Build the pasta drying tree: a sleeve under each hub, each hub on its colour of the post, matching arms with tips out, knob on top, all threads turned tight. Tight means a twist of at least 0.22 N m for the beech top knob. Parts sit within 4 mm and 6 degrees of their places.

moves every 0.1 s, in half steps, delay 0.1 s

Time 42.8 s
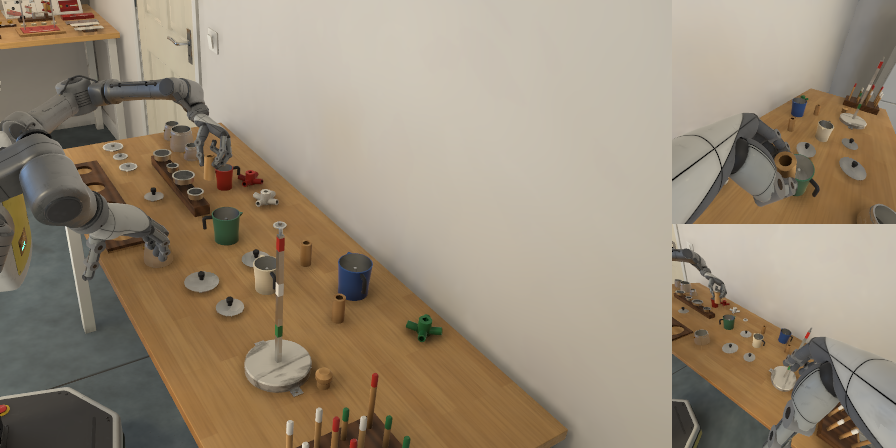C531 R419662485483597520575500566104t509490633i525612635m507613635r489613631e329638437 L423713682490576436401500515023t515470634i527432635m507429635r489454560e316687729

R497468499e502468499 L498466501t498486497e504468500
R497460499e502460499 L498460501t498487497e504462500
R498452501e504456500 L498452501t498486496e504456500
R498446501e506458499 L497446499t498486496e504454500
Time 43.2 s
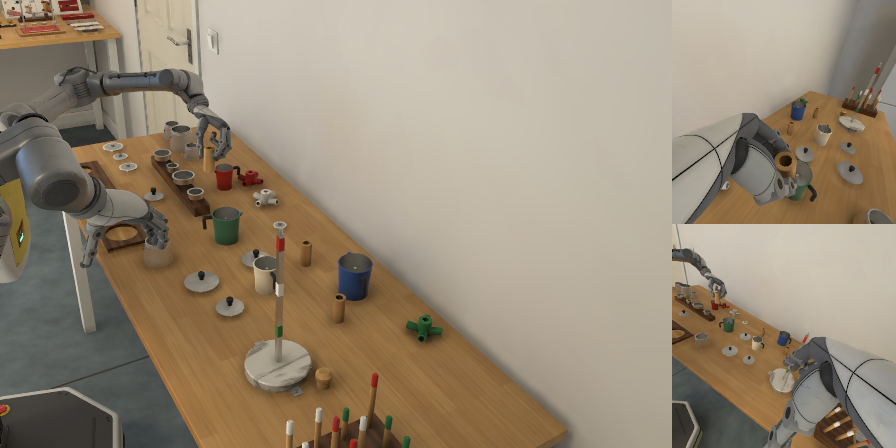C531 R419654484483597520576500566104t509490633i525612635m507613635r489613631e329632437 L423705682490576436401500515023t515470634i527432635m507430635r489454560e316680729

R497448499e506460499 L497446499t498486496e504456500
R497456499e504460498 L497456499t498487496e504462500
R497456499e504458498 L498456501t498487496e504460500
R497454499e502456499 L498454501t498487496e504458500
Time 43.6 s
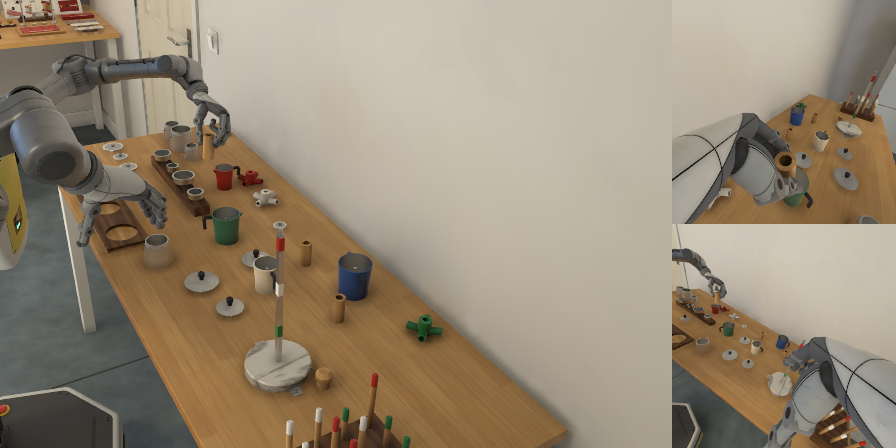C531 R419644485483596520575500566104t509490633i525612635m507613635r489613631e330624437 L423695682490576436401500515023t515470634i527432635m507429635r489454560e316671729

R497454499e503456501 L497452499t498486497e502456499
R496458500e502460499 L497458499t498486497e502460499
R496458500e502460499 L497458499t498486497e502460499
R497460499e502458499 L498460501t498486496e504462500
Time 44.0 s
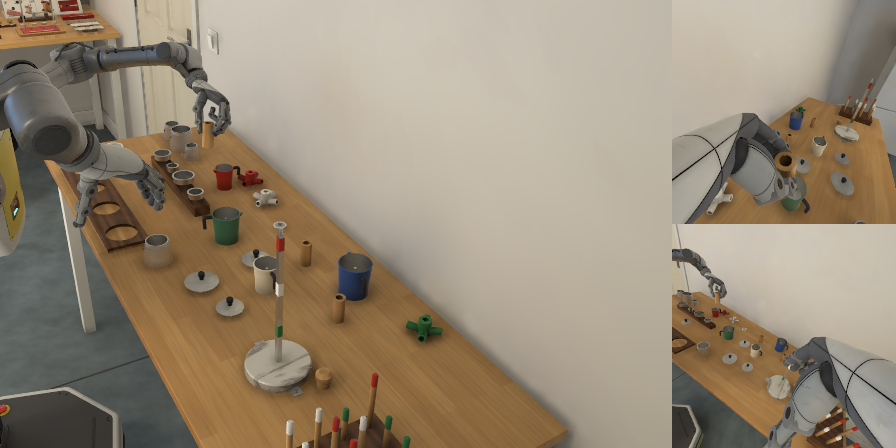C531 R419635485483596520575500566104t509490633i525612635m507613635r489613631e330615437 L423686682490576436401500515023t515470634i527432635m507429635r489454560e316662729

R497456499e504456500 L497456499t498486496e504460500
R498456501e504456500 L497456499t498486496e504458500
R498454501e504458500 L497452499t497487496e504458500
R497460499e504460498 L497458499t497487496e504462500
